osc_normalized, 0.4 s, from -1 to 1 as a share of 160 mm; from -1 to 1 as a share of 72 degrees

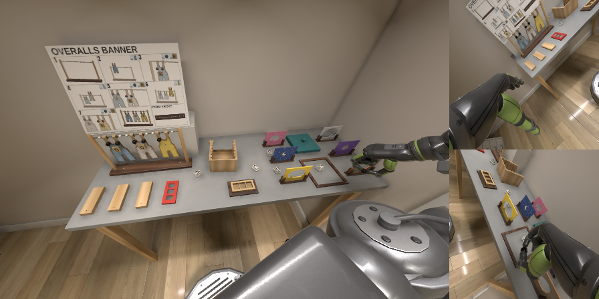R 133 -628 138, 0 0 -100, 96 27 0, 4, tips 18 33 106, 19 59 108, 6 45 62, -10 43 56, -22 41 51. L 324 485 239, 1 -1 -100, -81 58 -1, 96, tips 15 12 123, 21 -106 124, 4 -106 125, -13 -107 122, -28 -104 102. Base. Head -30 44. Camera 89 -40 563, 63 -36 -69, -49 -87 0

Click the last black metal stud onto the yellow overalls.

[0.004, 0.007, 0.003, 0.000, 0.000, 0.000, 1.00, 0.000, 0.000, 0.000, 0.000, 0.000, 0.000, 0.000, 0.000, 0.000, 0.000, 0.000, 0.000, 0.000, 0.000, 0.000, 0.004, 0.007, -0.004, 0.000, 0.000, 0.000, -1.00, 0.000, 0.000, 0.000, 0.000, 0.000, 0.000, 0.000, 0.000, 0.000, 0.000, 0.000, 0.000, 0.000, 0.000, 0.000, -0.106, 0.485, -0.078, 0.000, 0.000]
